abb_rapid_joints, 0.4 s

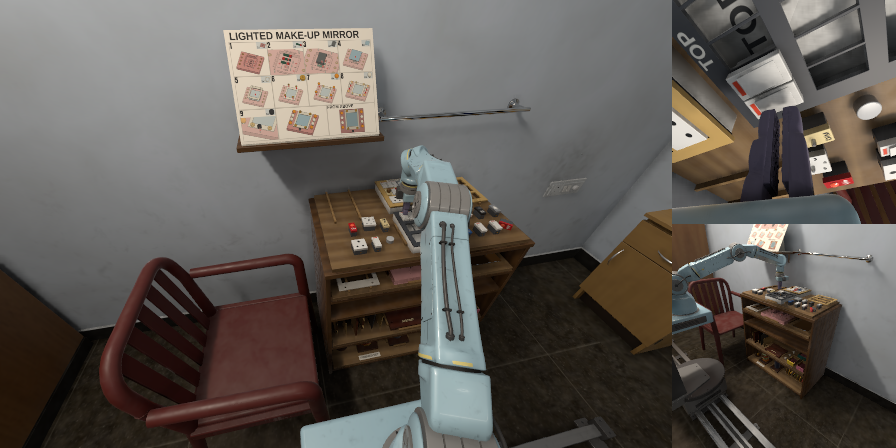R joints 20 60 4 47 -29 87 -119, 719 -216 870, 1 0 -100, -97 23 0, 4. Torso joints 438. Base. Head -11 40. Camera 24 169 1436, 76 -14 -64, -19 -98 0
MoveAbsJ [19.6,60.2,4.2,46.5,-29.0,86.9,-118.6], vmax, fine, tool0;
g_MoveTo 4.3;
Set_torso [438.5];
Set_base [0.0,0.0,0.0];
Set_head [-10.7,39.8];

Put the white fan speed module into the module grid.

MoveAbsJ [12.0,57.9,-2.4,51.4,-21.7,83.4,-79.5], vmax, fine, tool0;
g_MoveTo 53.4;
Set_base [0.0,0.1,0.0];
Set_head [-10.8,39.8];
